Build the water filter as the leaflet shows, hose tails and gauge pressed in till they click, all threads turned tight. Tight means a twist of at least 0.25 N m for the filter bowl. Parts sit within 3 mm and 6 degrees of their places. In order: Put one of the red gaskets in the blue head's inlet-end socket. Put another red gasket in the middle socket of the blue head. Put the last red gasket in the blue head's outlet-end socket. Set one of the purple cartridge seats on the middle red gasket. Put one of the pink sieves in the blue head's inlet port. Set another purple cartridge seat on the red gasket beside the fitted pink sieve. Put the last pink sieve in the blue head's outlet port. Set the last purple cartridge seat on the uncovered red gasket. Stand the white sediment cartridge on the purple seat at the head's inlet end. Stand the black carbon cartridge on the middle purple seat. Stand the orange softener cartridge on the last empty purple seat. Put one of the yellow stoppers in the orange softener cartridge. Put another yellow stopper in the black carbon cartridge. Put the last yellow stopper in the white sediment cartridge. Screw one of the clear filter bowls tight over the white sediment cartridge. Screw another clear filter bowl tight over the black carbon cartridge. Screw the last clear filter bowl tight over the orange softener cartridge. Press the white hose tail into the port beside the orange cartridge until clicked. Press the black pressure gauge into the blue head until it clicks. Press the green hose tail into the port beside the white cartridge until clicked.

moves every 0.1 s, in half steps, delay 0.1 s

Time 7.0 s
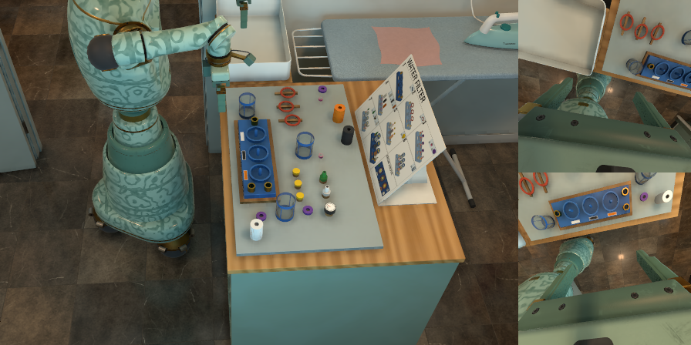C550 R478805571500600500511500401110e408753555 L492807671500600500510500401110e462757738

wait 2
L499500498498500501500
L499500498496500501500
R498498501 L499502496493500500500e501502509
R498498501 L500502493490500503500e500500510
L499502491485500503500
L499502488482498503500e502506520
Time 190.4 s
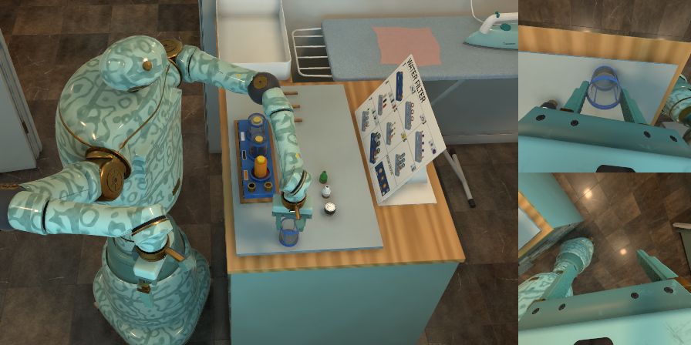C550 R451805420500600500472500404110e379753432 L530868504500600500400500504056e510791571

L481450550500442500500
L478454562500426500500e507436561
L476460566500418500500e505442563
L476464566500414500500e501446560
L476466563500414503500e498452563
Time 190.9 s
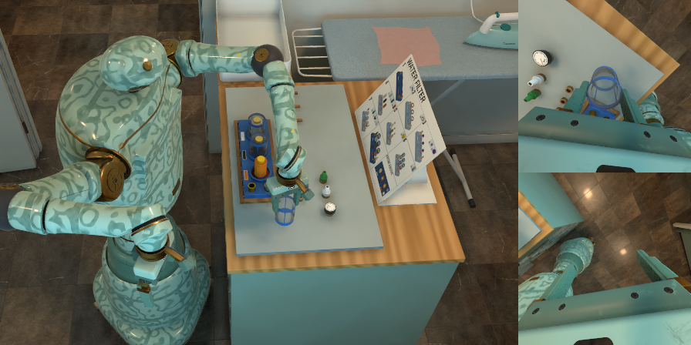C550 R451805420500600500472500404110e379753432 L525857518501600500416501446056e511774586

L476470559500414503500e495458555
L477470558501412502500e492460555
L477470558500412500500e493468552
L477470558500414500500e490470556
L479470557501416502500e488472555
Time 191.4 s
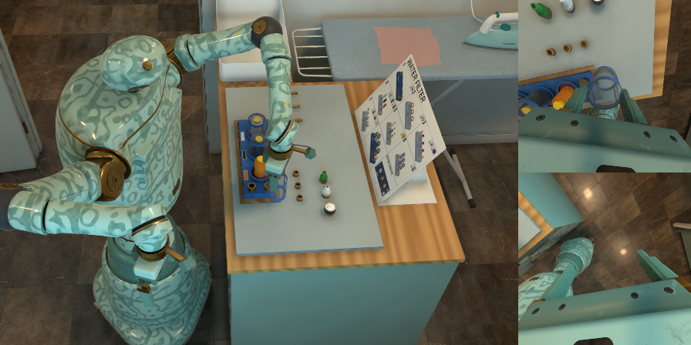C550 R451805420500600500472500404110e379753432 L519849534500600499479500402056e509764601

L480470558501414502500e486474556
L477468561502414499500e480470558
L476466563502414499500e468456555
L474466567500416500500
L474468567501422502500
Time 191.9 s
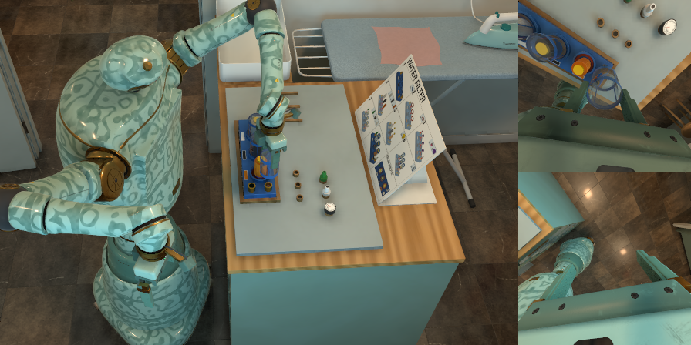C550 R451805420500600500472500404110e379753432 L514841550500600500554500416056e502754616

L479488557501438502500
L484512543500454500500
L491548526500468500500
L495574511500480500500
L498578504500490500500
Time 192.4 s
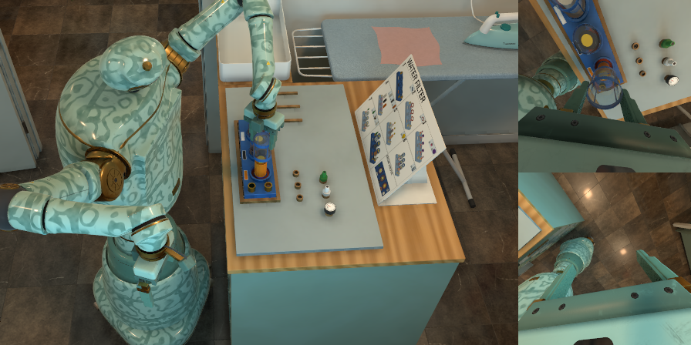C550 R450805420500600500472500404110e379753432 L509845561500600500586500448056e500752620

L498564501
L498546501500500500500
L498526501
L500512500
L500506500
